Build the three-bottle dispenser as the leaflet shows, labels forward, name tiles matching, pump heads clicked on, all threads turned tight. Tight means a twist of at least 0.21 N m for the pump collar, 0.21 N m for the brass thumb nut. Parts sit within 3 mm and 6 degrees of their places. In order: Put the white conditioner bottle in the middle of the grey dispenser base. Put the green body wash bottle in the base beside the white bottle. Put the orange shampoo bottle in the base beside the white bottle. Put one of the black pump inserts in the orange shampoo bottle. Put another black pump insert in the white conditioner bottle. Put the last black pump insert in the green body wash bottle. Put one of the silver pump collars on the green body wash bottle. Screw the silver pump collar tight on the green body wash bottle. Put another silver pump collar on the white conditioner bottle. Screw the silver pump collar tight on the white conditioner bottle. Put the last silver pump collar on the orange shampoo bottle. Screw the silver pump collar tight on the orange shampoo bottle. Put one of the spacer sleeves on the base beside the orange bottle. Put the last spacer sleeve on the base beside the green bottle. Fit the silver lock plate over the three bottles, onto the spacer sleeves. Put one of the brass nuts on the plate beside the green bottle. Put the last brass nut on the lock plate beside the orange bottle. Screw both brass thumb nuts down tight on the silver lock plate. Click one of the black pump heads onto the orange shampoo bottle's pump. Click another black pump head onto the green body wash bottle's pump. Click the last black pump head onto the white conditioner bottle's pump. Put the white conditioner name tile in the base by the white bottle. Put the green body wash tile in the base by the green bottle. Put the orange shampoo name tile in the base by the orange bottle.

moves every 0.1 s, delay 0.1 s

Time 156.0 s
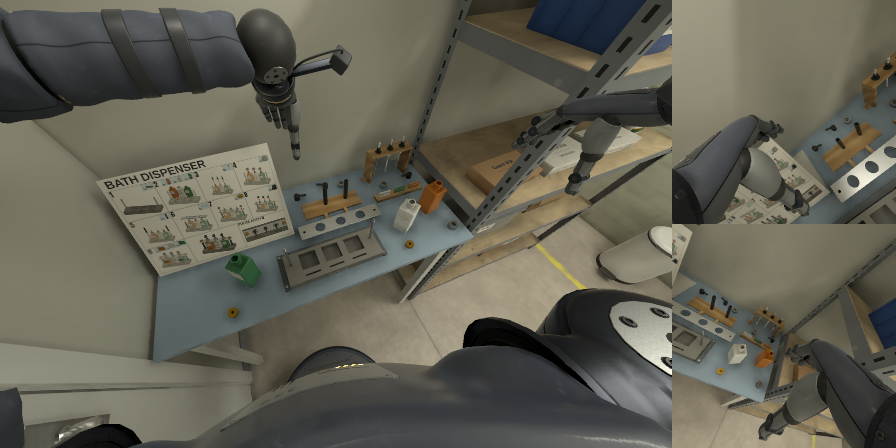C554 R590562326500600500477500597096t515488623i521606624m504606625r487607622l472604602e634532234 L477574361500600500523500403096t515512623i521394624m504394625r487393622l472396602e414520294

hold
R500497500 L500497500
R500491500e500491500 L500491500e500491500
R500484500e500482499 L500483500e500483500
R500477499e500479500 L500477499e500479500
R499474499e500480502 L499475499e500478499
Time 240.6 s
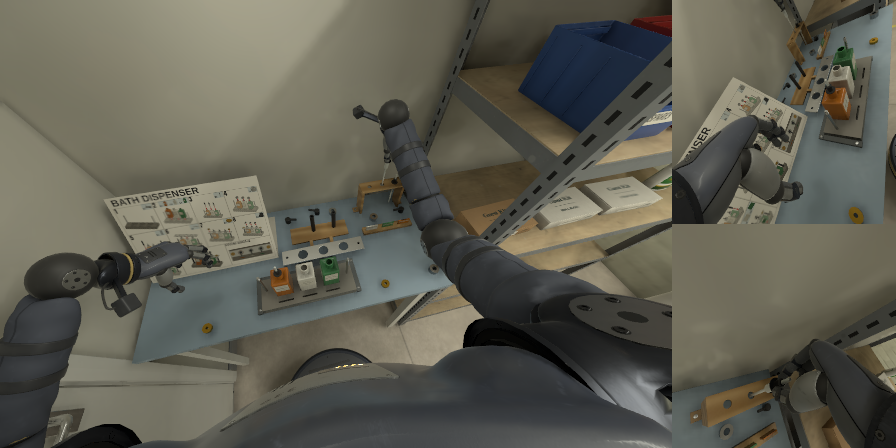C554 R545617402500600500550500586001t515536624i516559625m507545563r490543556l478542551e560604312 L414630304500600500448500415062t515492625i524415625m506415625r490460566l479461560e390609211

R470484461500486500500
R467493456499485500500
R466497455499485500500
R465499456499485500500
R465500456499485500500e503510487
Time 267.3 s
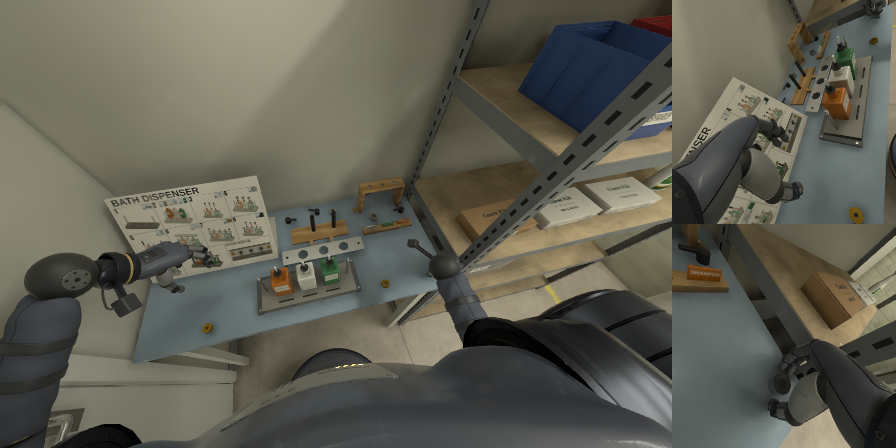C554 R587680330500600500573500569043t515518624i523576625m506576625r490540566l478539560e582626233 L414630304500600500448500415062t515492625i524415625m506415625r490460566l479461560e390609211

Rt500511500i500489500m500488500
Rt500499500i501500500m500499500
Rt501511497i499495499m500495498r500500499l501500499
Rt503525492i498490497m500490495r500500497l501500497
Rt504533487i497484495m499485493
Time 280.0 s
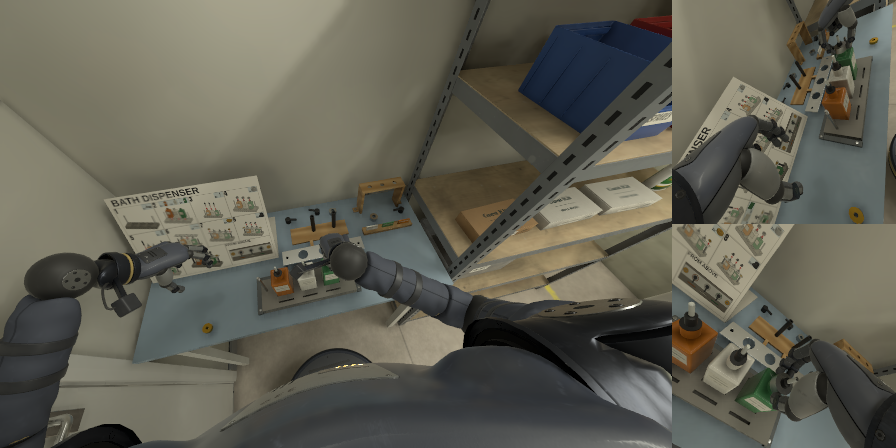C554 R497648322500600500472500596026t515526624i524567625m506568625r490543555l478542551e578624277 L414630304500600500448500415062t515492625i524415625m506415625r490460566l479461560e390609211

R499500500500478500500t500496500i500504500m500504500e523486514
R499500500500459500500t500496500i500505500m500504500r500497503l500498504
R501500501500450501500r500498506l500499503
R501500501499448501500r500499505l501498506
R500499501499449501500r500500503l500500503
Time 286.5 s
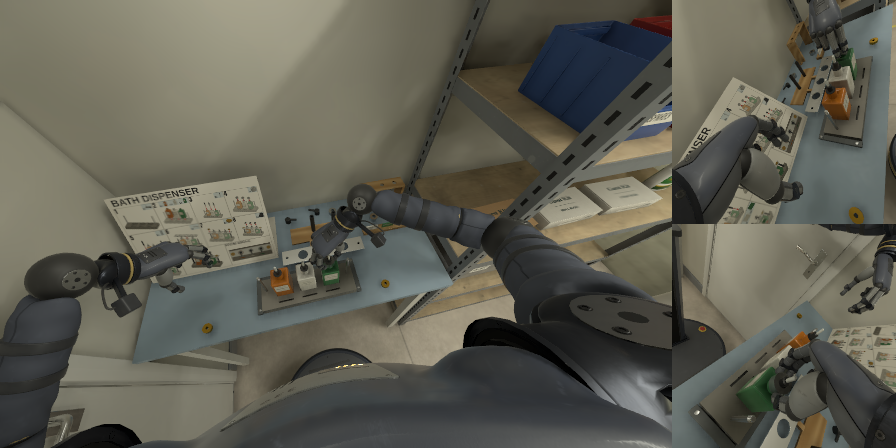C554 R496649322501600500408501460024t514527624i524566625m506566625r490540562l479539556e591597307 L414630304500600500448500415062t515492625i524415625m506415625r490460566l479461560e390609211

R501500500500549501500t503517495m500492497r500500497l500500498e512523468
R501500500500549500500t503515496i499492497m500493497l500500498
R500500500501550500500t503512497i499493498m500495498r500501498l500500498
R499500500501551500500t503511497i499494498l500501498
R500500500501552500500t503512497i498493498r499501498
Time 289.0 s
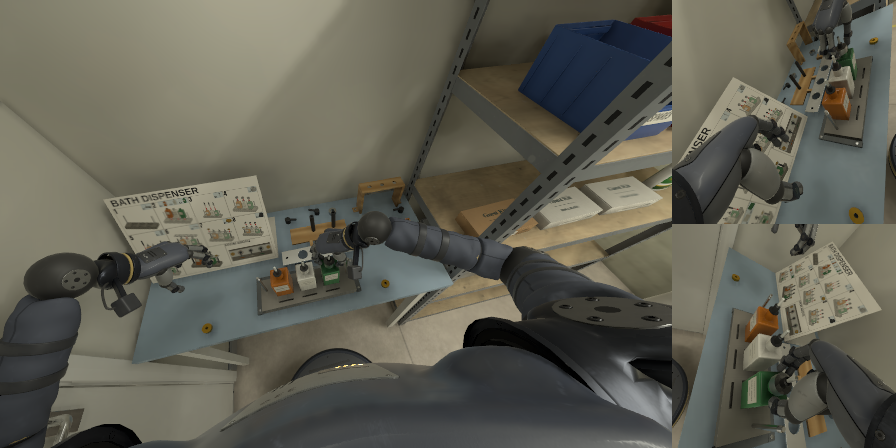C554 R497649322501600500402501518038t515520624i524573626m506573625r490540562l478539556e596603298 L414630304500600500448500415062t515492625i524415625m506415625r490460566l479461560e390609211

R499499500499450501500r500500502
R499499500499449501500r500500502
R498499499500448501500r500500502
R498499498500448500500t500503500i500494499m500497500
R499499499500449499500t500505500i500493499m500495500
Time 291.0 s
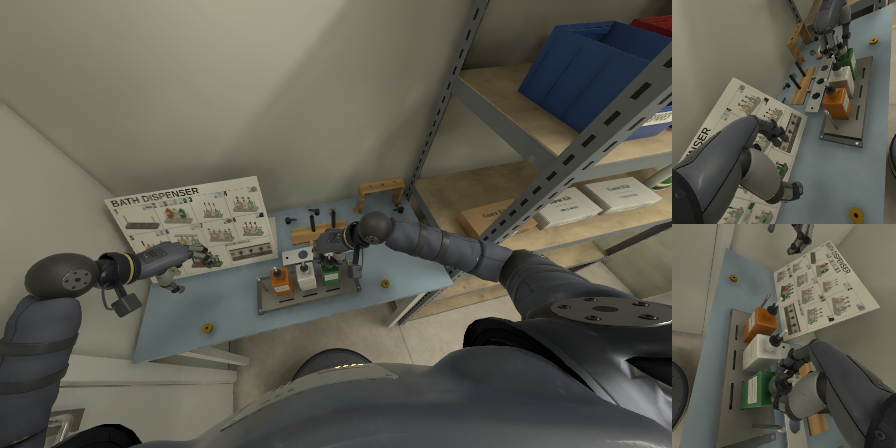C554 R497649322500600499408500538024t515527624i524566625m506566625r490540558l479541553e596607293 L414630304500600500448500415062t515492625i524415625m506415625r490460566l479461560e390609211

R500500500501552499500r499501499l500501498
R500500500500551499500
R500500499500535499500
R500500499501514499500r500501499
hold
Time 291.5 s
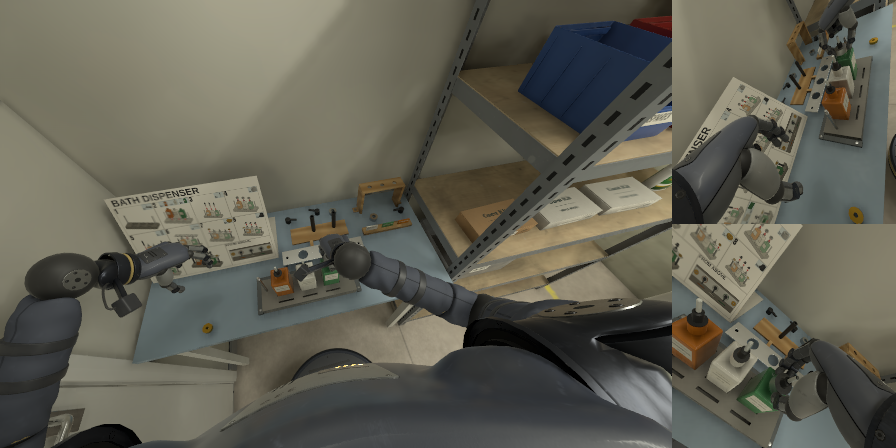C554 R497649322499600499470500596024t515527624i524566625m506566625r490542557l478542551e580624277 L414630304500600500448500415062t515492625i524415625m506415625r490460566l479461560e390609211

hold
hold
hold
hold
Rt502509498i499495499m500496499
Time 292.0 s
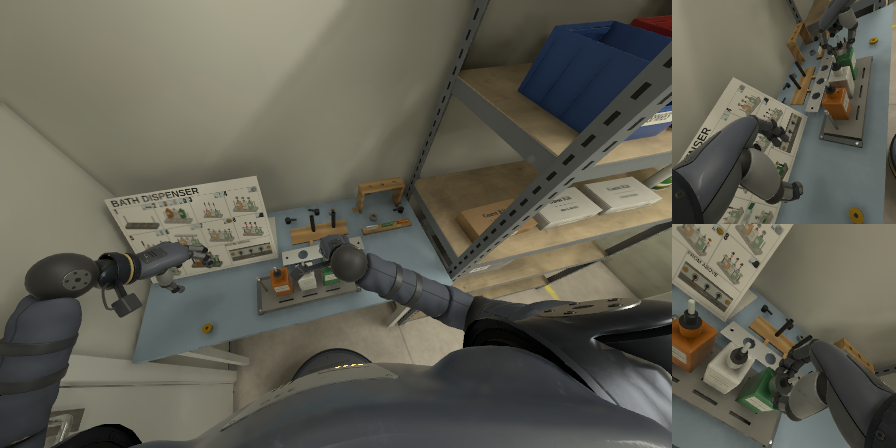C554 R497649322500600500473500596024t515527624i524566625m506567625r490542556l478542550e579624276 L414630304500600500448500415062t515492625i524415625m506415625r490460566l479461560e390609211

Rt500502500i500499500m500499500
Rt500499500i500501500m500501500
Rt500498500i500502500m500503500
Rt500497500i500504500m500504500
Rt500496500i500504500m500504500
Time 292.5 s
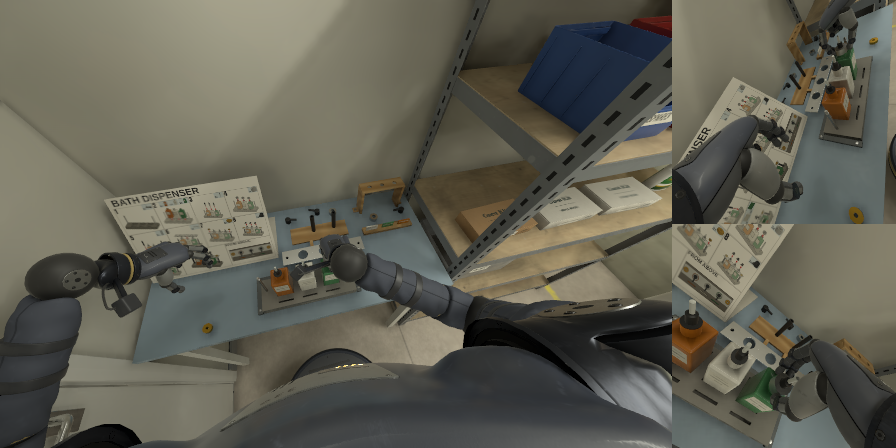C554 R497649322500600500473500596027t514525624i524567626m506568625r490542556l478542550e579624276 L414630304500600500448500415062t515492625i524415625m506415625r490460566l479461560e390609211

hold
Rt500499500i500503500r500499501l500499501
Rt500499500m500501500r500497503l501497503
Rr500498506l500498504
R500500500500491500500t501499500l501498506
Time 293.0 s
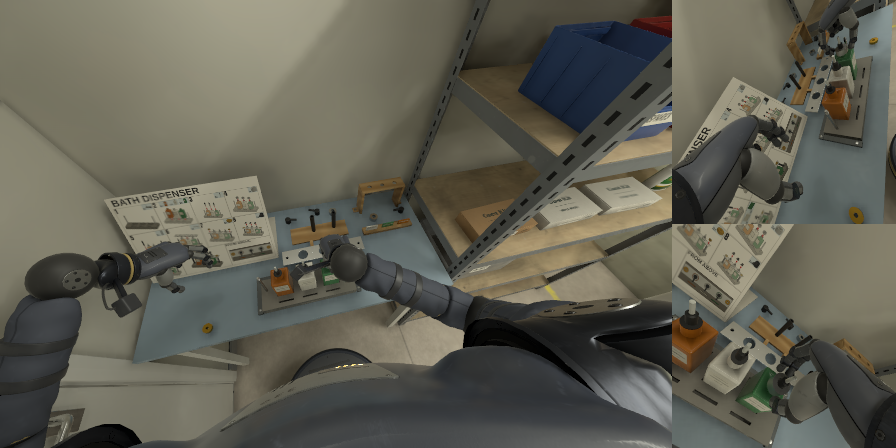C554 R497649322500600500473500596036t514522624i524572626m506572625r490540558l478540552e579624276 L414630304500600500448500415062t515492625i524415625m506415625r490460566l479461560e390609211

R500500500500468500500r500500503
R500500501500459500500t501507500i499492500m500493500r500500505l501499505
R501499501500476501500t500512500i499487500m500488500l500500503
R501499500500493501500m500488500
Rt500499500i500499499m500494500
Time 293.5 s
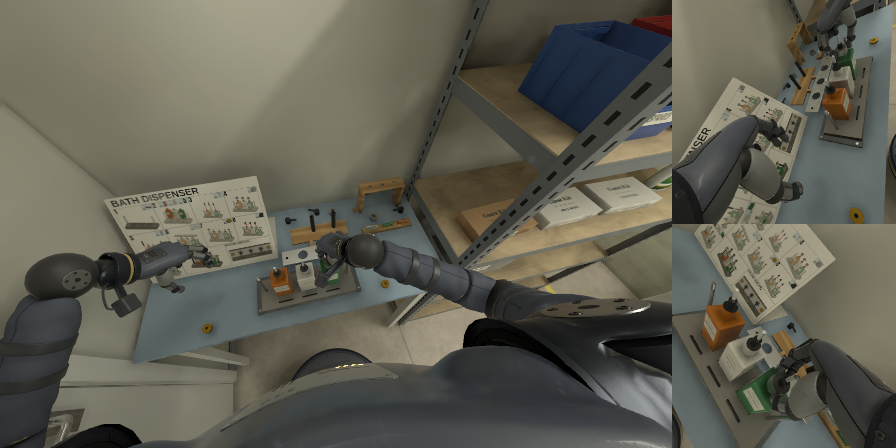C554 R496649322500600500435500576025t515525625i524567627m506565626r490540566l479539559e589617283 L413630304500600500448500415062t515492625i524415625m506415625r490460566l479461560e389609210

Rt501511497i499493498m500496498r500500499
Rt503525492i498487496m500491495r500500497l501500498
Rt504537486i497482494m500487493
Ri497481493m499486493r500500497l501500497
R500500500500502500500t504535486i497480493m499485493r500500497l501500497
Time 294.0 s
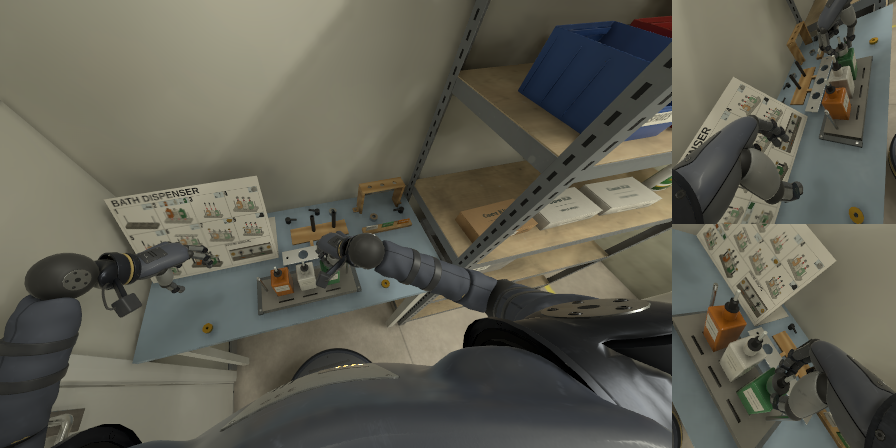C554 R497649322500600500435499576023t515527624i524565626m506563625r490540563l479539558e590617283 L414630304500600500448500415062t515492625i524415625m506415625r490460566l479461560e390609211

R500500500500508500500
R500500500499514500500r500500497l500500498
R500500499500516500500r500500497l500500498
R500500499500516499500
R500500500500516499500r500501498l500501498
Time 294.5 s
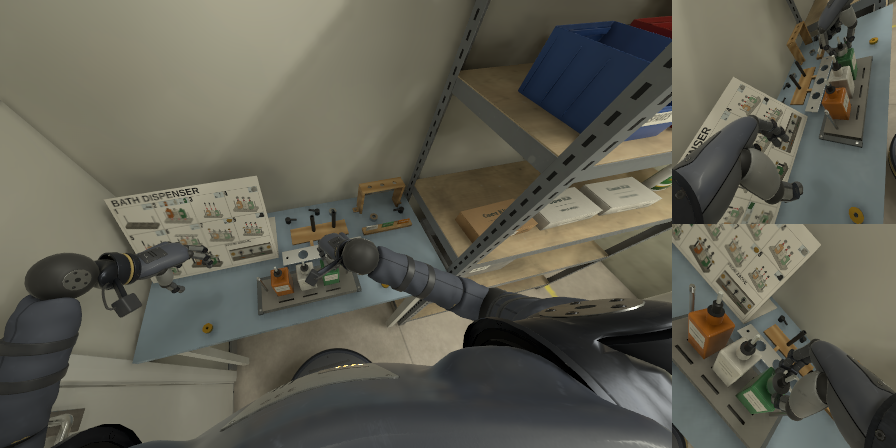C554 R497649322499600500452499588022t513527624i524565626m505563625r490540559l479539554e586620280 L414630304500600500448500415062t515492625i524415625m506415625r490460566l479461560e390609211

R500500500500516500500t506533487m500486494r500501498l500501498e485508495
R500500499500516500500t505525492i498484495m501490496
R500500499500513499500r500501499l500501499
R500500500500507499500t505527491l500501499
R500500500t505526491r499501499
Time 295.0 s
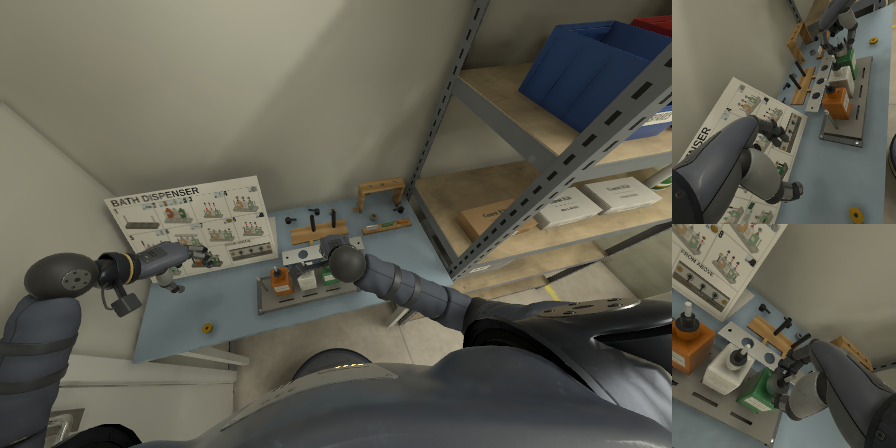C554 R497649322500600500477500597022t514527624i526565626m507563625r490541557l478541552e578625276 L414630304500600500448500415062t515492625i524415625m506415625r490460566l479461560e390609211

Rr499501499l500501499
Rr499501499
Rt503516496i497491498m499494498r500501500
Rt501503500i499498500m500499500r500500501l500499500
Rt500499500i500501500m500501500
Rt500498500i501502500m501502500r500499500
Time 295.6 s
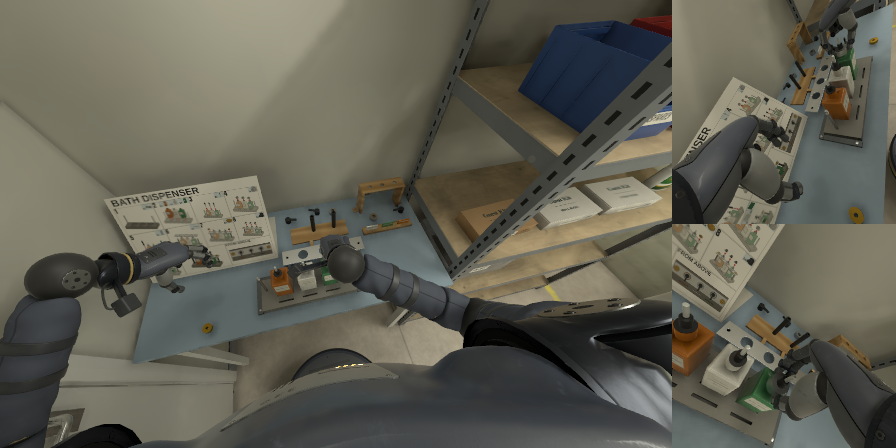C554 R497649322500600500478500597024t514525625i525566626m506564626r490542557l478541551e577625276 L414630304500600500448500415062t515492625i524415625m506415625r490460566l479461560e390609211

Rt500497499i500504499m500504499
Rt500495499i500507499m500507499r500499501l501500501
Rt501495500i499507499m500508500r500500504l501499503
Rt501498500i499504500m500505500r500499504l501498504
Ri498501500r500499507l501499506
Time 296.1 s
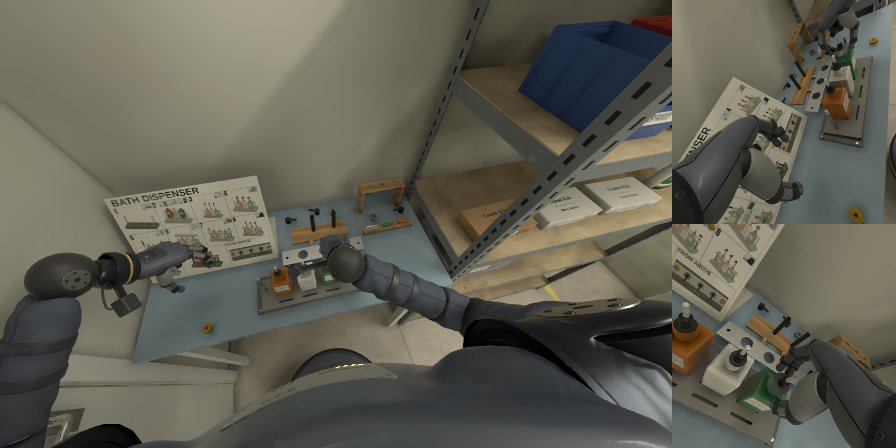C554 R497649322500600500478500597038t514520624i525574625m507572625r490541559l478540553e577625276 L414630304500600500448500415062t515492625i524415625m506415625r490460566l479461560e390609211

Ri499499500
R500500500500491500500i499499500r500500504l501500503
R500500500500468500500l500500502
R501500501500459500500t501506500i500493500m500494500r500500501l500500502
R502499501500476501500t501511500i500488500m500489500r500500501
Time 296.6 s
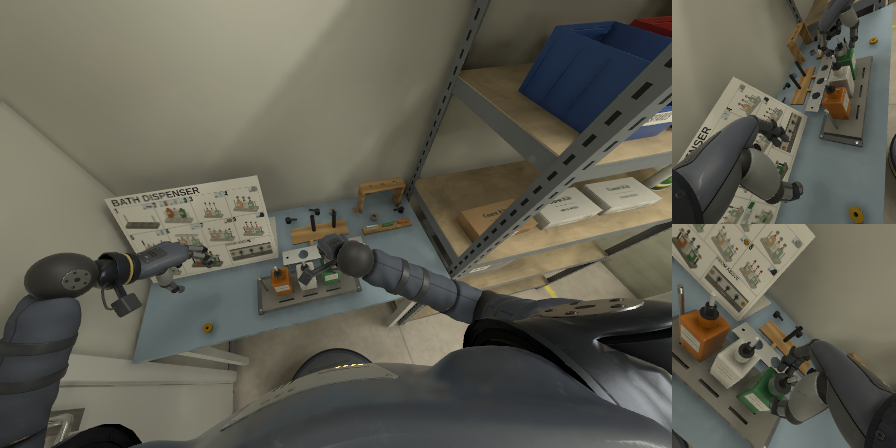C554 R497649322501600501450500586037t514521624i524573625m507573625r490540565l479539559e583622279 L414630304500600500448501415062t515492625i524415625m506415625r490460566l479461560e390609211

R501499500499493501500t500511500i500487500m500489500
R499499499t500504500i499498499m500499500
R499500499500500500500t502514496i498493497m499498498r500500498l500500498
Rt503527490i497487495m499492495r500500497
R501500501500502500500t504531487i498482494m499487494l501500497
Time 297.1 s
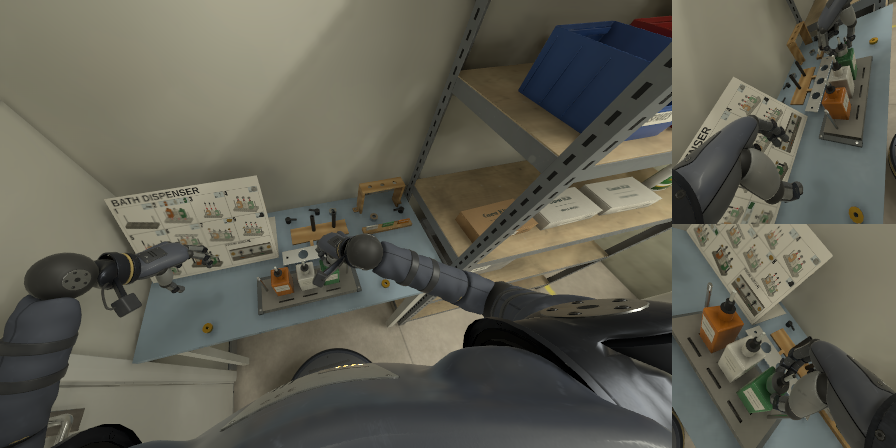C554 R497649322500600500439500579024t515527624i524568626m506565625r490540565l479539559e589618282 L414630304500600500448500415062t515492625i524415625m506415625r490460566l479461560e390609211

R501500501500508500500t503527489m500489495r500500497l501501497
R500500500500513500500t503520493i498483495m500491497r500500497
R499499499500514500500l501501498
R499499499500514500500r500500497l500500498
R500500499500514500500t504522493l500500498e488507495
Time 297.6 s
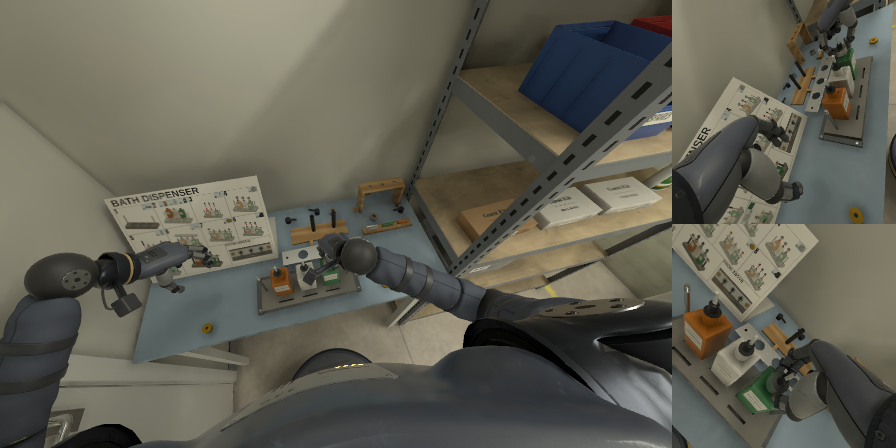C554 R497649322500600500454500589022t514528623i525567626m506563624r490540561l479540555e585621279 L414630304500600500448500415062t515492625i524415625m506415625r490460566l479461560e390609211

R501500500500514500500
R501500500500514499500r500501498l500501498
R500500500500512499500
R499500499500507500500t505526492i497483495m500491497r500501498l500501498
R500500500500502500500t506529490i496481494m500489496r500501499
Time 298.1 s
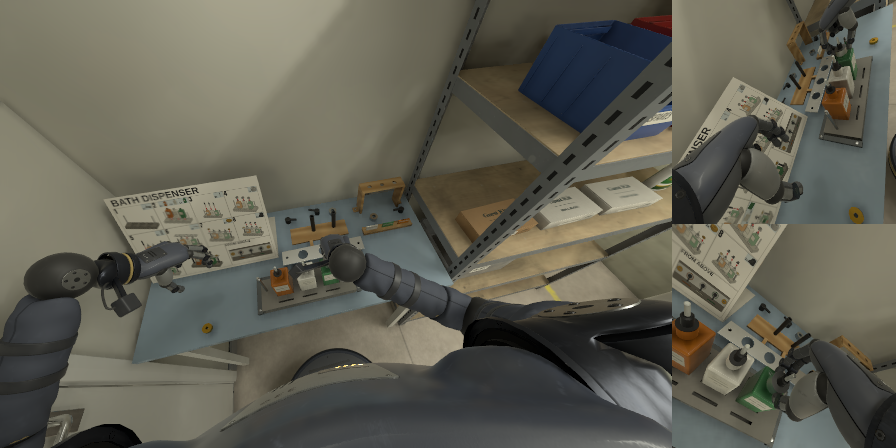C554 R497649322500600500477500597022t513528624i525567626m506563624r490541558l478541552e578625276 L414630304500600500448500415062t515492625i524415625m506415625r490460566l479461560e390609211

Rt507532487i496480493m499488495l500501499
Ri496479493m499487495r499501499
Rr499501499
Rt508531488
Rt507527490i497482494m500489495r500501500
Rt503512497i499492498m500496498
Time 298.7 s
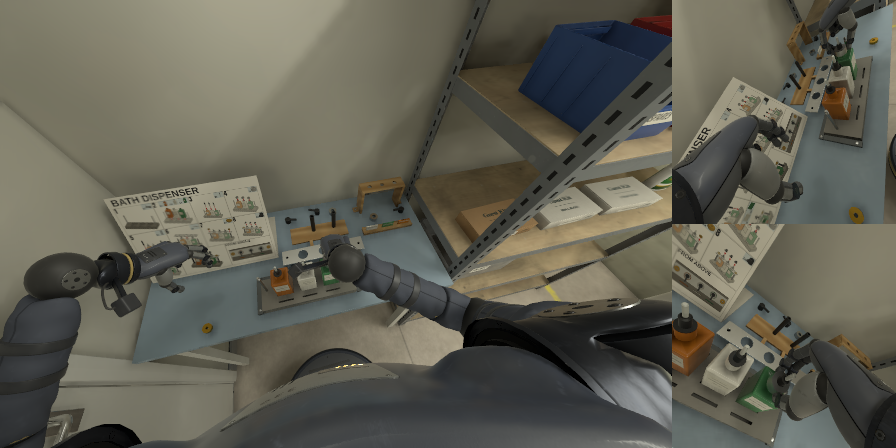C554 R497649322500600500477500597021t513529624i524567626m506563625r490542556l478542551e577625276 L414630304500600500448500415062t515492625i524415625m506415625r490460566l479461560e390609211

Rt499500500i500501500m500501500r500499500
Rt499498500i500502500m500502500r500499500
Rt500497500i500503500m500503500
Rt500497500i500504500m500504500
Rt501494500i500505500m500507501r500500503l501498502
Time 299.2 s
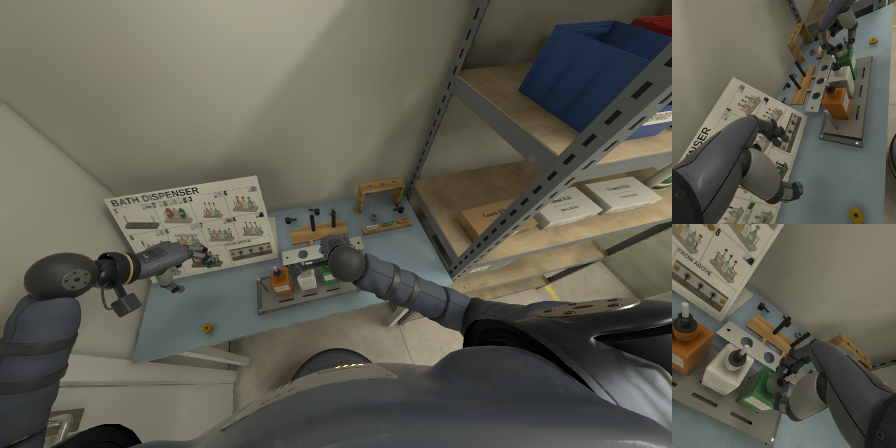C554 R497649322500600500478500597027t513526624i524570626m506565625r490541556l478542551e577625276 L414630304500600500448500415062t515492625i524415625m506415625r490460566l479461560e390609211

Rt502496500i499503499r500499503l500499502
Rm501504500r500499507l501498506
Ri500499500l500500504
R500500499500498500500l500499502
R500500500500480500500r500500502l500500502
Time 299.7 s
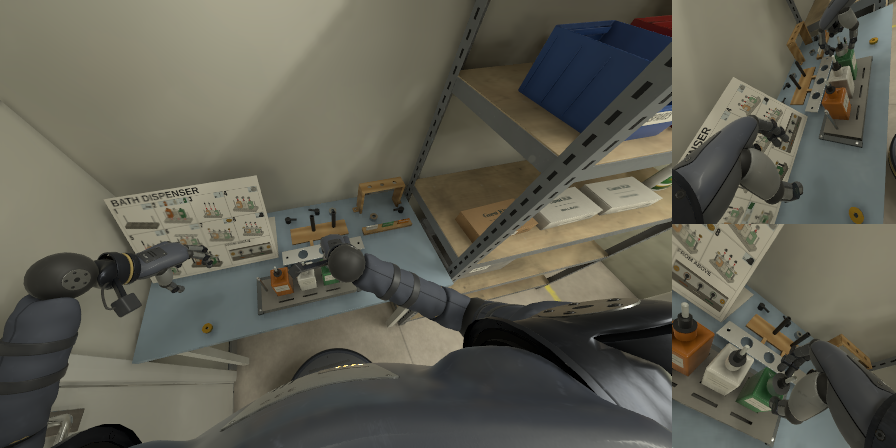C554 R497649322500600500478500597037t515521624i524573625m506572625r490540563l479540556e577625276 L414630304500600500448500415062t515492625i524415625m506415625r490460566l479461560e390609211

R500500501500459500500t500502500i500497499m500498500r500500503l501499503
R501499501500466500500t500511500i500489499m500490500
R501499500500486501500t500511500i500487500m500489500
Rt500511500m500489500l500500501
R499500499t502508498i498498499m500500499r500500499l500500499
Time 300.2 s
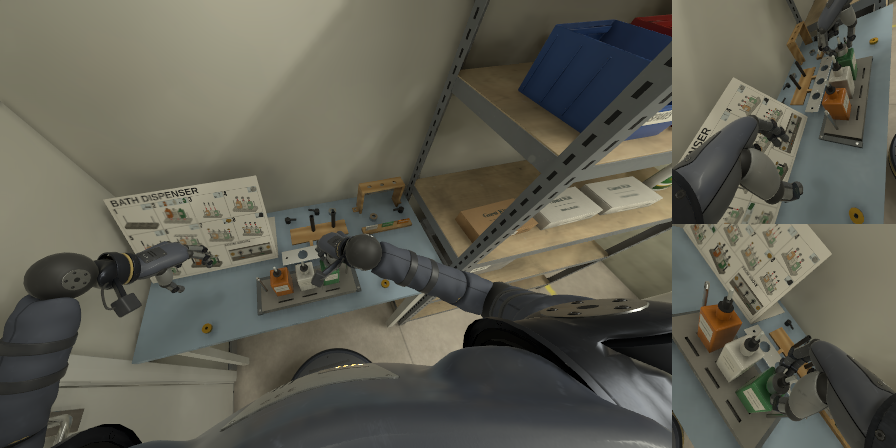C554 R497649322500600500439500579025t514526625i525567626m507565625r490540566l479539559e587618282 L413630304500600500448500415062t515492625i524415625m506415625r490460566l479461560e389609210

Rt503522492i497493496m499495496r500500497l500500498
Rt504530488i497489494m499491494
R501500501500505500500t503521493i498488496m499492496r500500497l501501497
R501500500500510500500t503521493i498484496m500488496r500500497
R500499499500513500500t503522493i498483496m500487496l501501498e490506494
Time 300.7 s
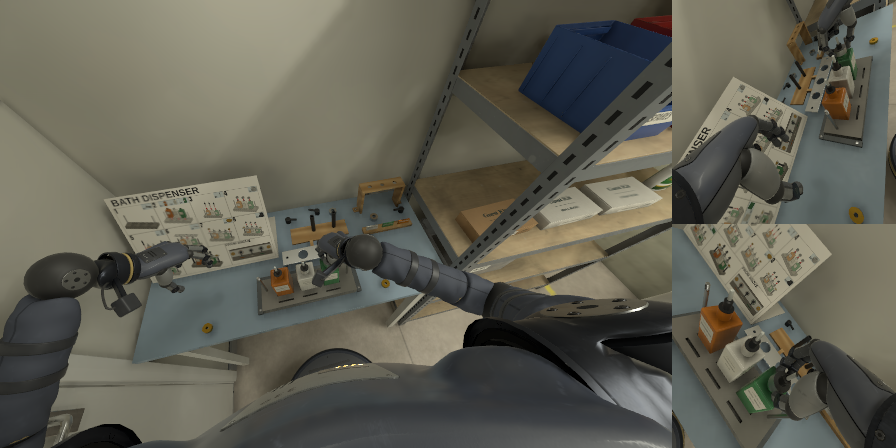C554 R497649322500600500441500581023t514529624i524568625m506566625r490540563l479539557e587619281 L414630304500600500448500415062t515492625i524415625m506415625r490460566l479461560e390609211

R499499500500515500500t505526491i498482495m500486495r500500497l500500498
R500500500500515500500t506530489i497482494m499485494l500500498
R501500500500514500500t508533487m499484493r500500497l500500498
R501500500500514499500t510532487r500501497l500501498
R500500500500514499500l500501498
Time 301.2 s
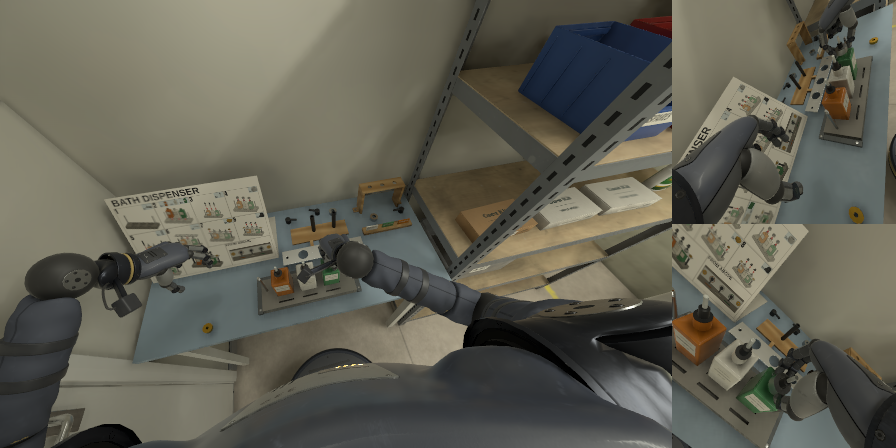C554 R497649322499600500464500593022t510528624i525565625m506565625r490540560l479540554e582623277 L414630304500600500448500415062t515492625i524415625m506415625r490460566l479461560e390609211

R500500499500510500500t511531488m500487494r500501498
Rm500488495r500501498l500501499
R500500500t511531487i496482493l500501499
Rr499501499
Rt512532487r499502499
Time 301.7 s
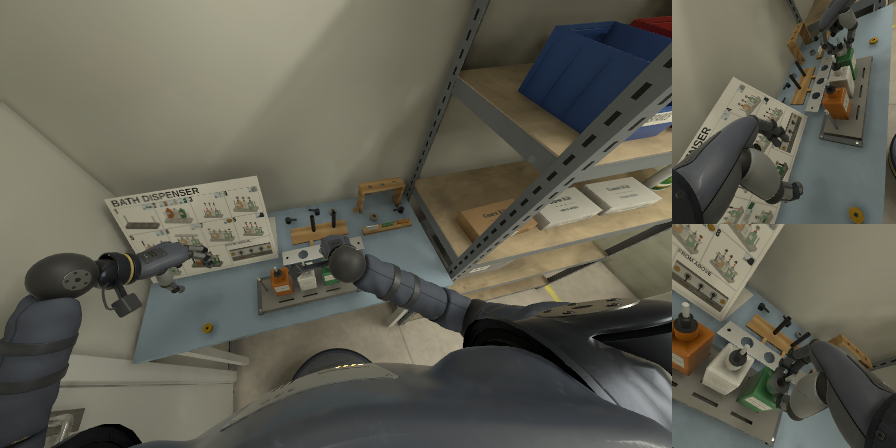C554 R497649322500600500477500597020t511529624i525566625m505563624r490542556l478542551e577625275 L414630304500600500448500415062t515492625i524415625m506415625r490460566l479461560e390609211

Rt510527490i497484495m500489496r500501500
Rt504512497i499493498m500495498
Rt500499500i501500500m500501500r501499500
Rt500498500i500502500m500502500r500499500
Rt500497500i500503500m500503500
Rt500497500i499504500m500504500
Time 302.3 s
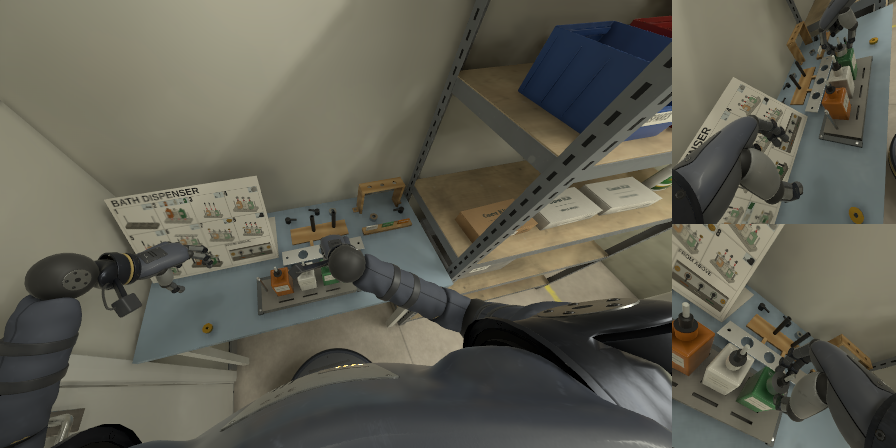C554 R497649322500600500477500597025t510527624i525568625m505565625r490542556l478542551e577625275 L414630304500600500448500415062t515492625i524415625m506415625r490460566l479461560e390609211

Rt502493500i499506500m500506500r500500503l500498503
Rt503495501i499503500m500506501r500499504l500499503
Rt504497501m501504501r500499508l501498506
Rl500500504
R500499500500498500500t502500500l500500503
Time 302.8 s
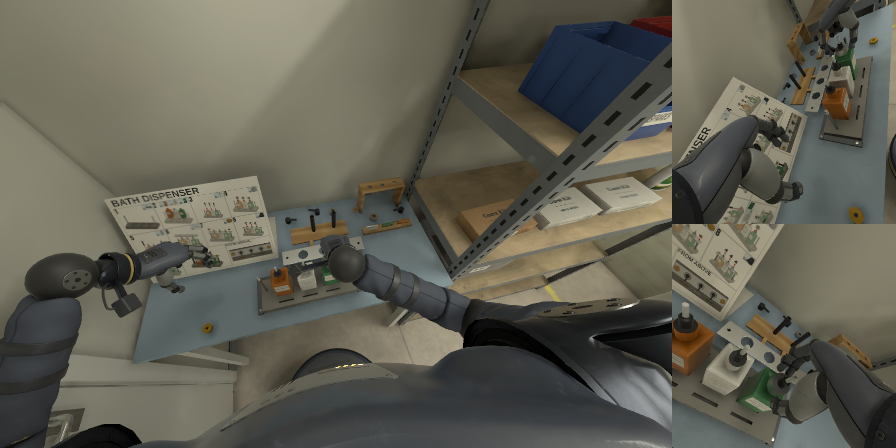C554 R497649322500600500478500597037t514521624i524573625m506572625r490541562l478540555e577625275 L414630304500600500448500415062t515492625i524415625m506415625r490460566l479461560e390609211

R500500500500480500500r500500502l500500502
R500500501500459500500t501504500i500497500m500497500r500500502l501499503e539476525
R501499501500466500500t500512500i500489500m500489500
R502499501500486501500t500512500i500488500m500488500
Rt500504500i500496500m500498500
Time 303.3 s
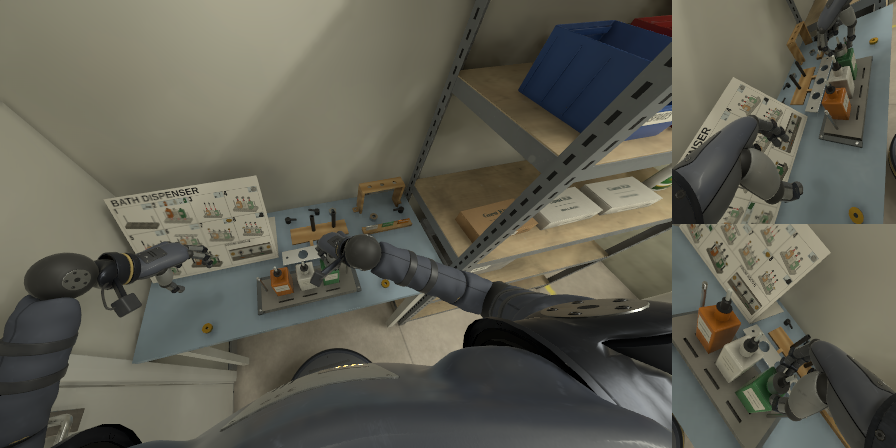C554 R497649322500600500440500580026t515526625i524568626m506566626r490541566l479539560e587618282 L414630304500600500448500415062t515492625i524415625m506415625r490460566l479461560e389609211

Rt501513496i499496498m500497497r500500498l500500499
Rt503526490i498491496m499492495r500500497l500500497
R500500500t504533486i497485494m499486493
R501500501500505500500t504530487i497483494r500500497l501500497
R500500500500511500500t503531488i497480494m500483493r500500497l501501498
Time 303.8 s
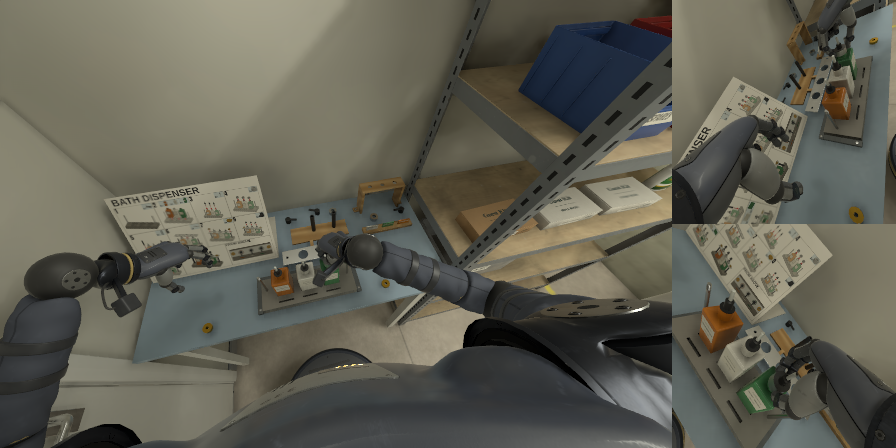C554 R497649322500600500440500580022t515530624i524568625m506566625r490541563l479539557e589618282 L414630304500600500448500415062t515492625i524415625m506415625r490460566l479461560e390609211

R500499499500513500500l501501498
R500499499500514500500i497481494r500500497l500500498
R500500500500515500500t506532487i497483494l500500498
R500500500500514500500
R500500500500514499500t510533487i497484495m498483493r500501497l500501498
